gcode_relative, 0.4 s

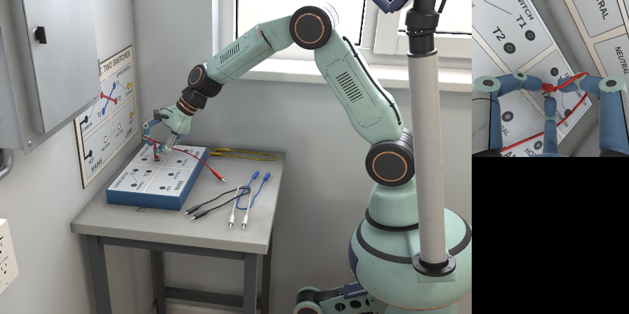R 614 -84 876, 58 15 -80, 44 -89 15, 26, tips 0 -22 133, 16 10 131, -19 11 132. Base. Camera 167 1156 1465, 15 -89 -43, -99 -17 1

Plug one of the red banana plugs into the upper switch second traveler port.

G91 G1 X-2.7 Y0.4 Z2.3 A-3.7 B16.2 C-0.2 S31.4
M100 (index) 0.9 1.1 0.3
